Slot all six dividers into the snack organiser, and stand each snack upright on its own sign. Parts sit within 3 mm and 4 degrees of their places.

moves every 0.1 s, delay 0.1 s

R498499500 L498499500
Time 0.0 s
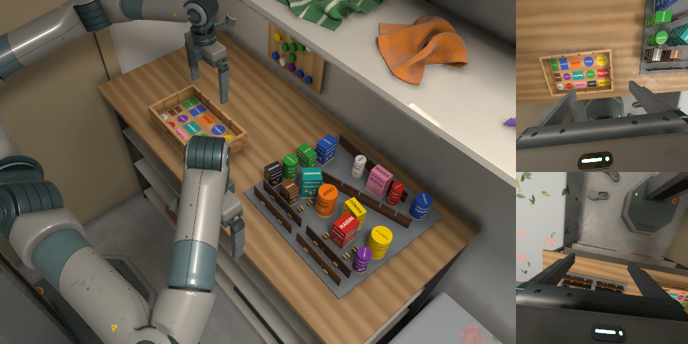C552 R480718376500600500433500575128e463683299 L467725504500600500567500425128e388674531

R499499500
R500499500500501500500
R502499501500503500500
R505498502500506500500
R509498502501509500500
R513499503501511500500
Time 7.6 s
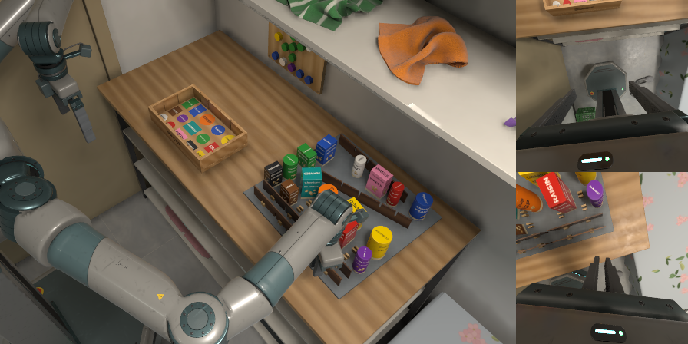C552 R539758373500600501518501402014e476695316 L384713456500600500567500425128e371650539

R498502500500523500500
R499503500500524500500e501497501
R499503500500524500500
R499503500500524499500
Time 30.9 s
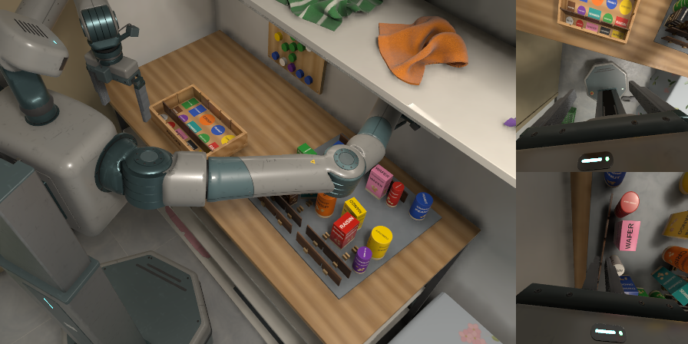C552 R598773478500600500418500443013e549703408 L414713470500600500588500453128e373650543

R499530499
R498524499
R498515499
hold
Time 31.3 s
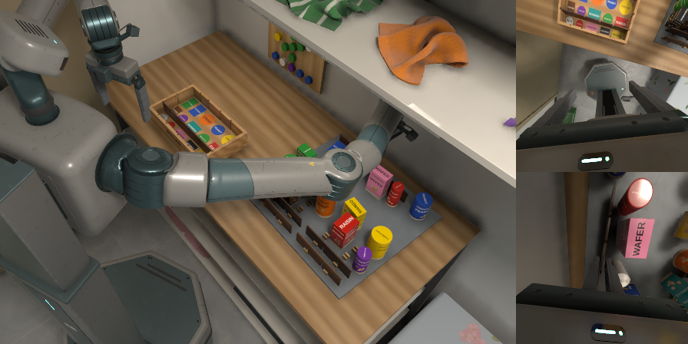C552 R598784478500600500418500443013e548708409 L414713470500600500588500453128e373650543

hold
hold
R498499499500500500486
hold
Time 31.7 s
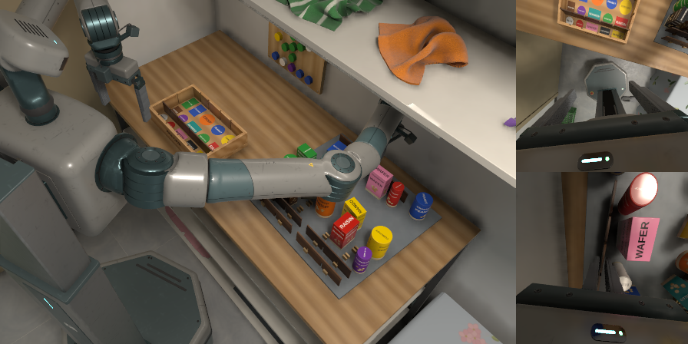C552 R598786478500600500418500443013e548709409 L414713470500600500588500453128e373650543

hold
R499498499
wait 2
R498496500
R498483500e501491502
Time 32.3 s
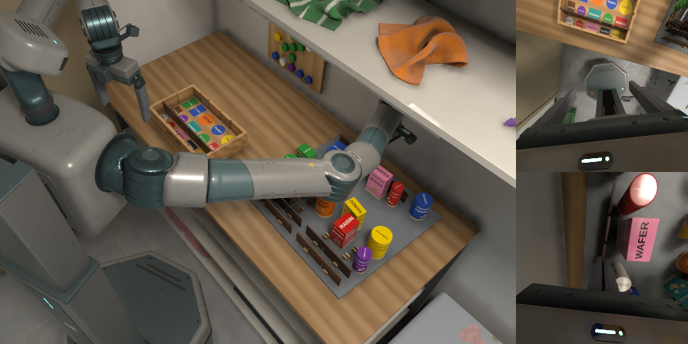C552 R598787478500600500418500443002e548709409 L414713470500600500588500453128e373650543

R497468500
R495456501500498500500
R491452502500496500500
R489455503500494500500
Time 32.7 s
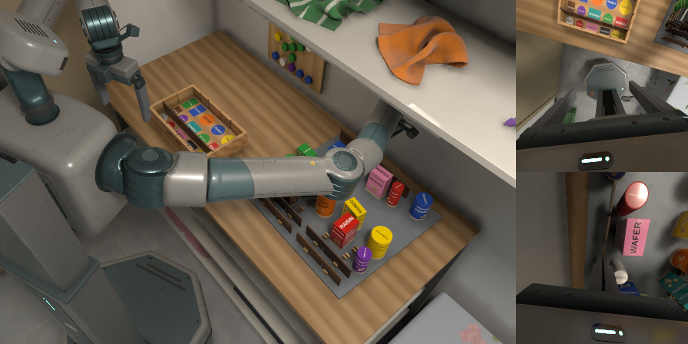C552 R598779478500600500418500443002e549705408 L414713470500600500588500453128e373650543

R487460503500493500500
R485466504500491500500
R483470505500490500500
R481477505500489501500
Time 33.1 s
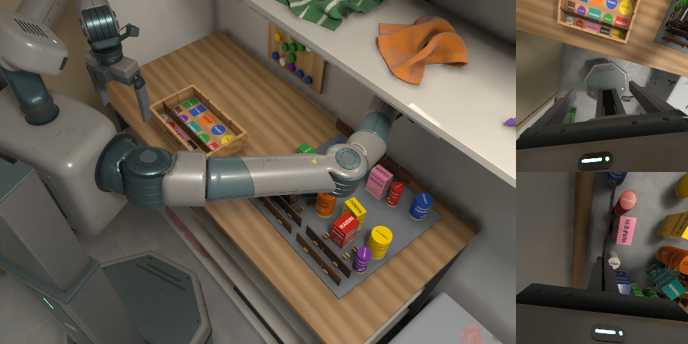C552 R594765480500600500423500437002e550699406 L414713470500600500588500453128e373650543

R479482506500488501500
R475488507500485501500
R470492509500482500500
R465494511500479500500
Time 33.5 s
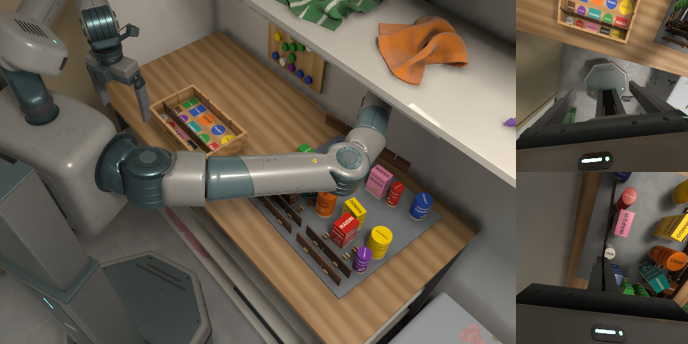C552 R588759482500600500432500426002e550697405 L414713470500600500588500453128e373650543

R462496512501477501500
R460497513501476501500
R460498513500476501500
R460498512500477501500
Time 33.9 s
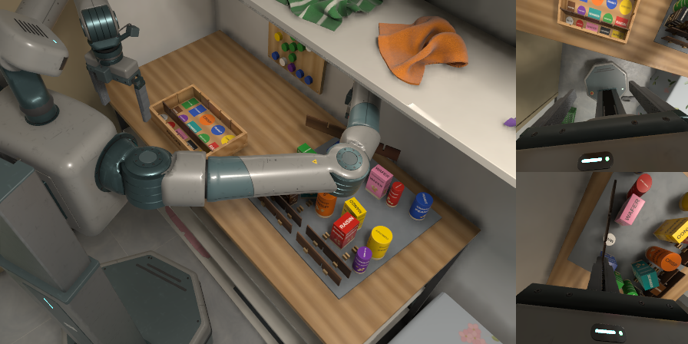C552 R578758485500600501450500413002e550698405 L414713470500600500588500453128e373650543

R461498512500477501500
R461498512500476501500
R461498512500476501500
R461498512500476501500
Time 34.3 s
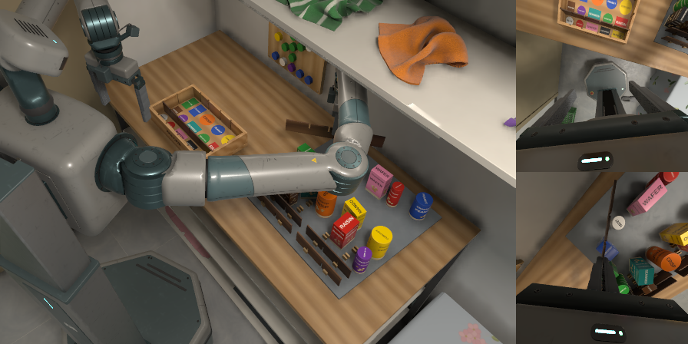C552 R565758490499600500476500403002e550698407 L414713470500600500588500453128e373650543

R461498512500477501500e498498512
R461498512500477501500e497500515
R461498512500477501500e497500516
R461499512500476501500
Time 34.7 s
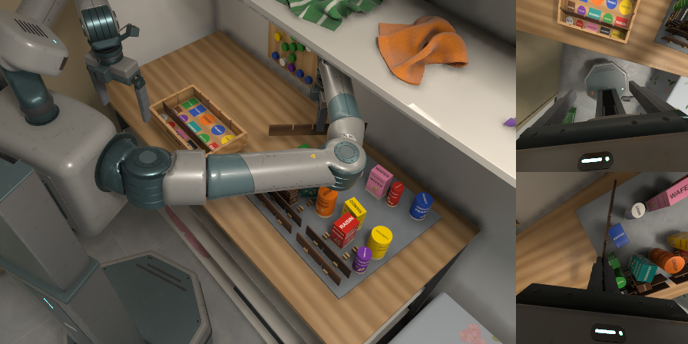C552 R551757495498600500507500400002e549698410 L414713470500600500588500453128e373650543

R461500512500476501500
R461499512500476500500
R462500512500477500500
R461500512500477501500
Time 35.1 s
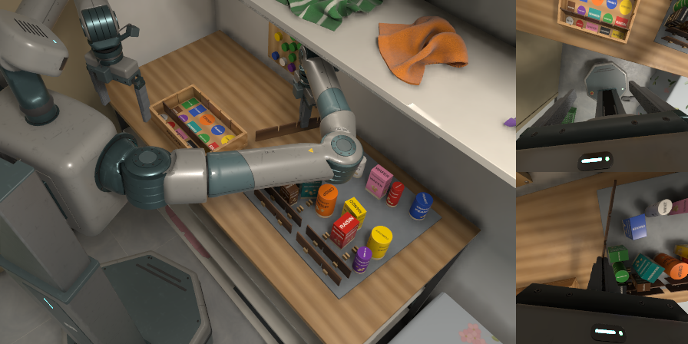C552 R538758499497600499534500406002e548699416 L414713470500600500588500453128e373650543

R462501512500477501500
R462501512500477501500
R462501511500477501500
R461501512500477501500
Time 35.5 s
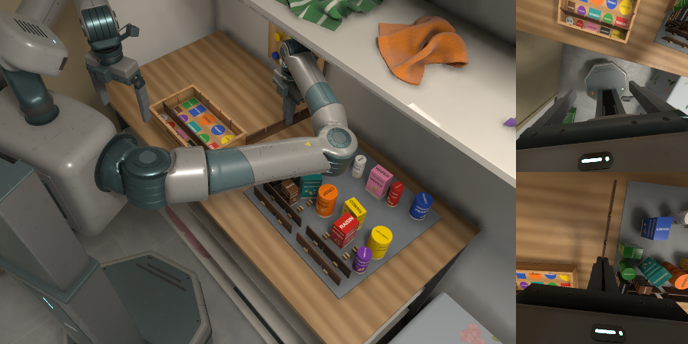C552 R526758504497600498558500419002e546700423 L414713470500600500588500453128e373650543

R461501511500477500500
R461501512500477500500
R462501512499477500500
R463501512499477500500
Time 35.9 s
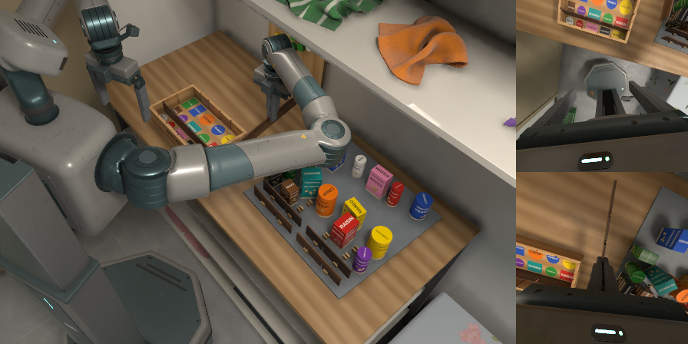C552 R513759508497600497578500437002e544701430 L414713470500600500588500453128e373650543

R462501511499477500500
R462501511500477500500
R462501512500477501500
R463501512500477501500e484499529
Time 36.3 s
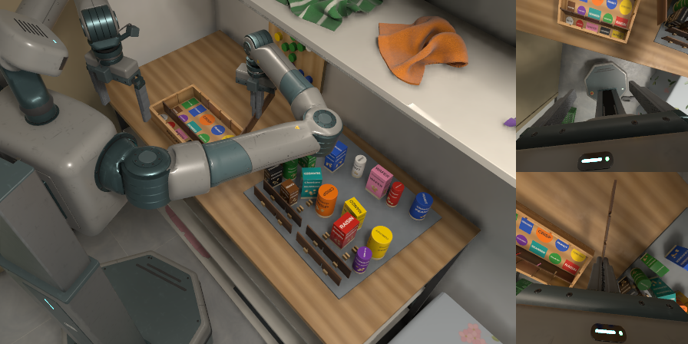C552 R501760512498600496592500460002e540702440 L414713470500600500588500453128e373650543

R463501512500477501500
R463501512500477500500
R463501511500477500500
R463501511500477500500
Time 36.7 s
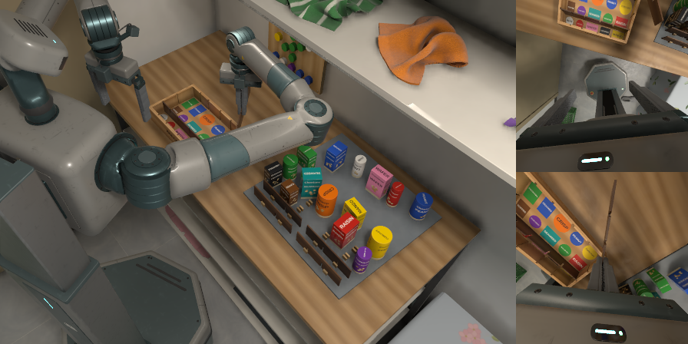C552 R489761517499600495599501487002e535702449 L414713470500600500588500453128e373650543

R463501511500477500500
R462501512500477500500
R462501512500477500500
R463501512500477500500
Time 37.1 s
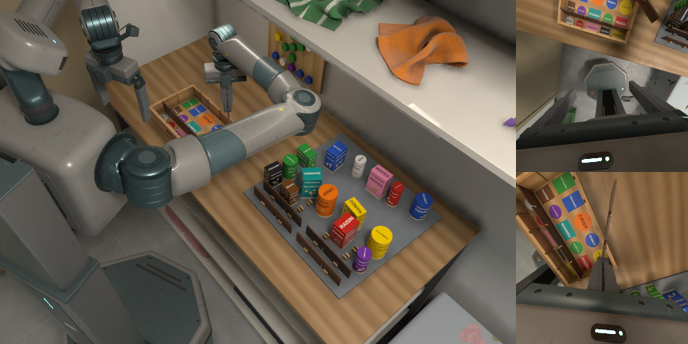C552 R477761521500600495599500514002e528702458 L414713470500600500588500453128e373650543

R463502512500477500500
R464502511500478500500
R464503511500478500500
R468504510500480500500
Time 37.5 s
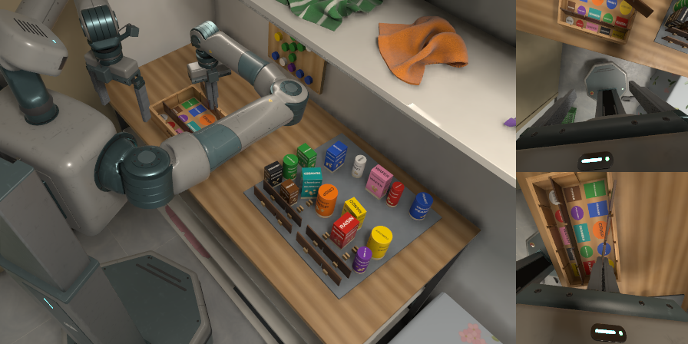C552 R466762525502600495593500537002e521703467 L413713470500600500588500453128e373650543

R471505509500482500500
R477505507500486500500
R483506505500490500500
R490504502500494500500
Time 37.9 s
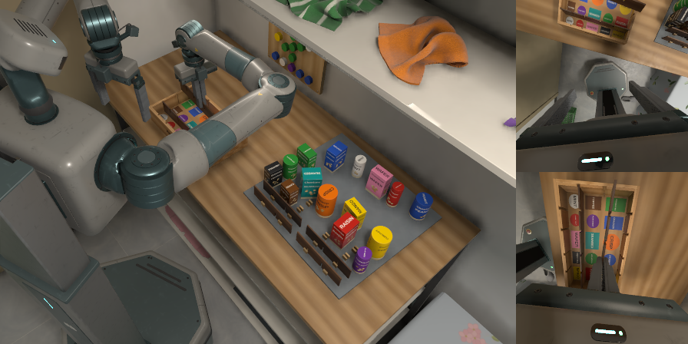C552 R455764529503600495581500558002e513703474 L413713470500600500588500453128e373650543

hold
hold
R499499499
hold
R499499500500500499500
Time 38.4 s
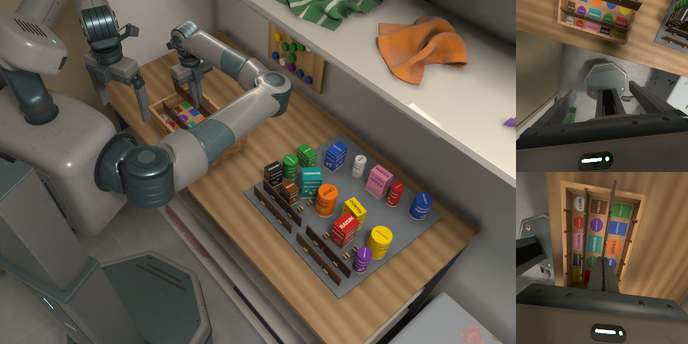C552 R453765530503600495578501563002e512704475 L413713470500600500588500453128e373650543

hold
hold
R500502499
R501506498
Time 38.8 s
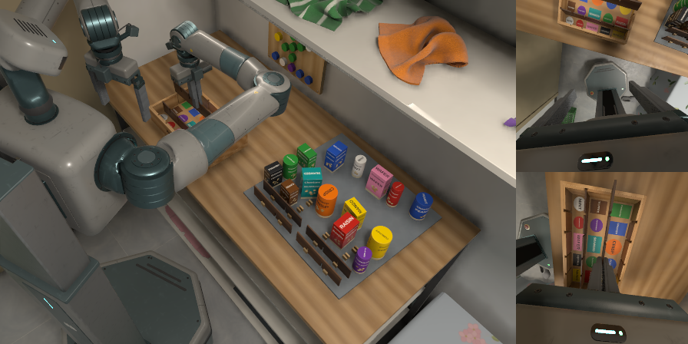C552 R452766530504600495578500563002e511704476 L413713470500600500588500453128e373650543

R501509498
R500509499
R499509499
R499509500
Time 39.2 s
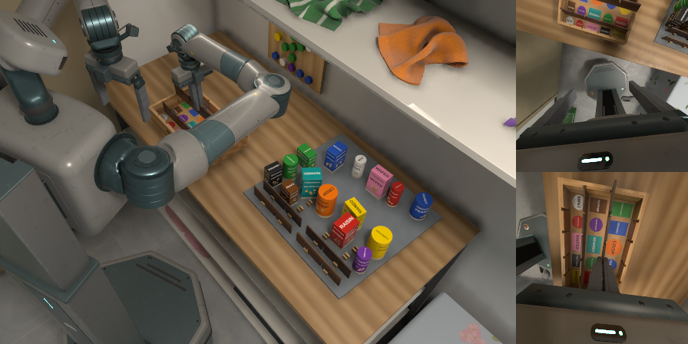C552 R453769530504600495578500563002e511705475 L413713470500600500588500453128e373650543

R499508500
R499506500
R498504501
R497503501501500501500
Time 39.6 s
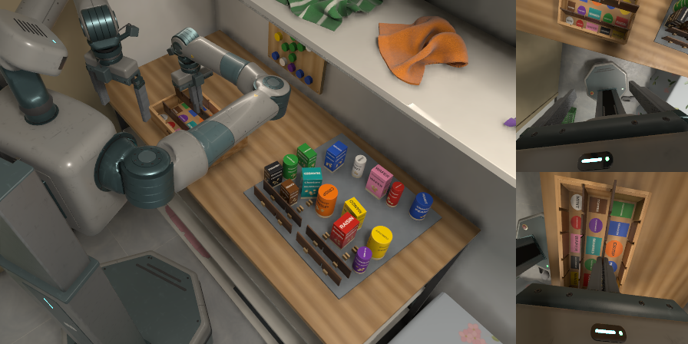C552 R453771530504600495578500563002e511707475 L413713470500600500588500453128e373650543

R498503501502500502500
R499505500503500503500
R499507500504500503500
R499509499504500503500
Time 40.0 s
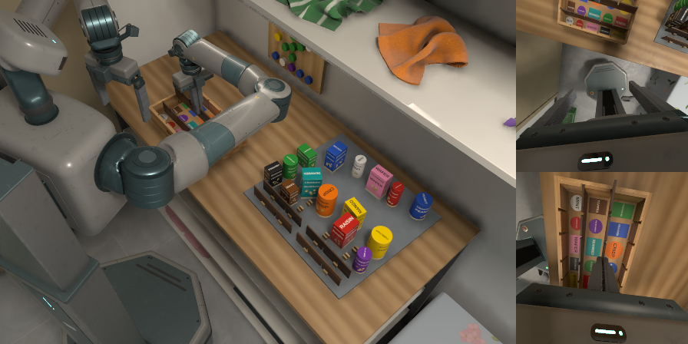C552 R452773530502600497578500563002e512708474 L414713470500600500588500453128e373650543

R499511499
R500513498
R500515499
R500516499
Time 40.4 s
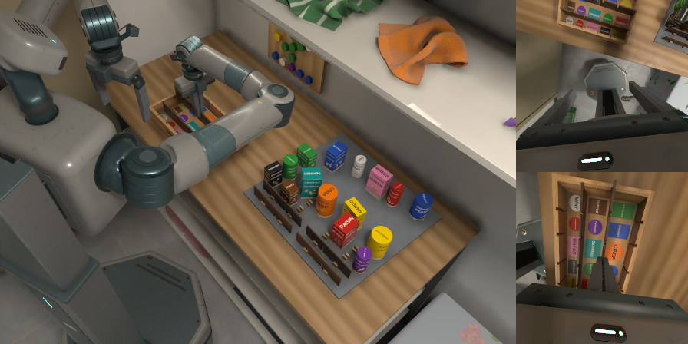C552 R453777530500600500578500563002e514711472 L414713470500600500588500453128e373650543

R499515499
R499512499
R499510499
R500508499
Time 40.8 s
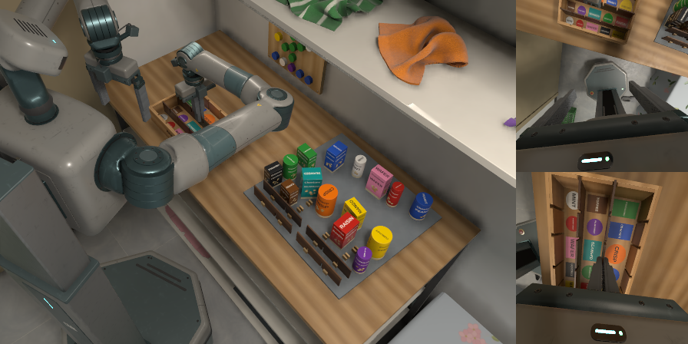C552 R452782530500600500578500563002e513714471 L413713470500600500588500453128e373650543

R500505499
hold
R499500499
hold
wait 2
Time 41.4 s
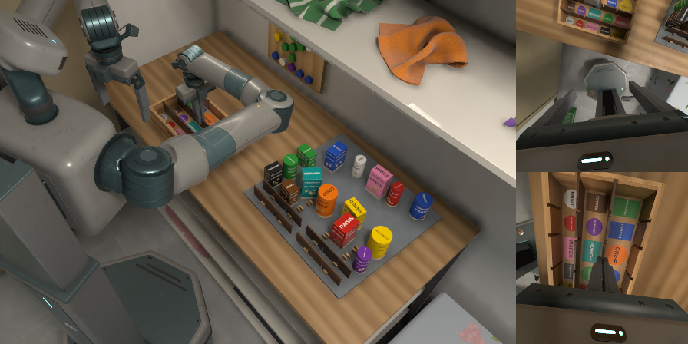C552 R453784530500600500578500563002e513715471 L413713470500600500588500453128e373650543

R500500499500500500511
hold
hold
hold
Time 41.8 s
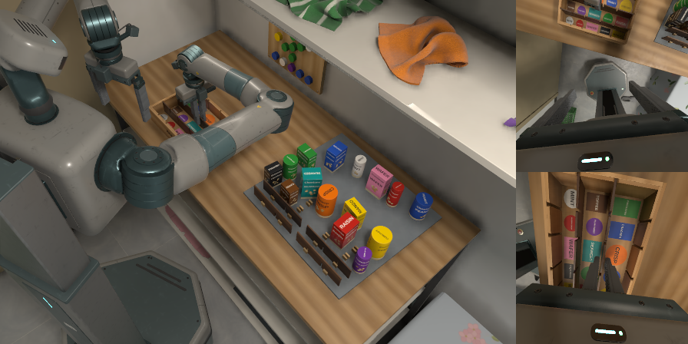C552 R453784530500600500578500563013e513715471 L413713470500600500588500453128e373650543

R499496499
R499484499
R500470499
R502462497
R506462491
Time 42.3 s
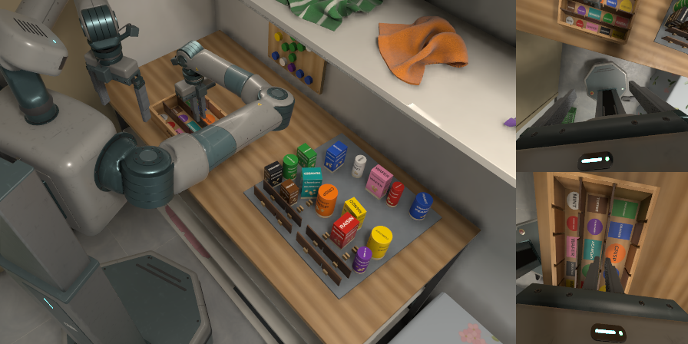C552 R453779530500600500578500563013e514713471 L413713470500600500588500453128e373650543

R517472478
R529482464
R538490453
R543493447
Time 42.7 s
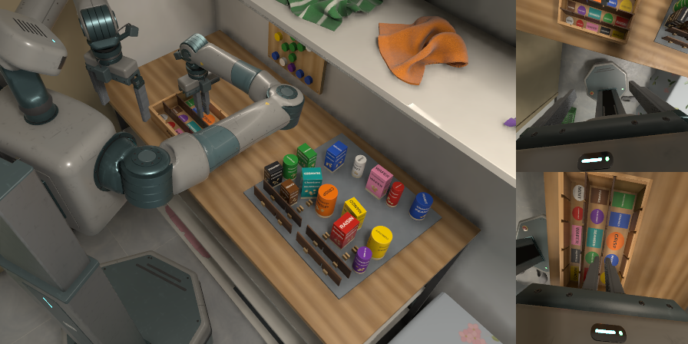C552 R459770522500600500578500563013e520708467 L413713470500600500588500453128e373650543

R544494445499501500500
R544494444
R544493444
R544493444
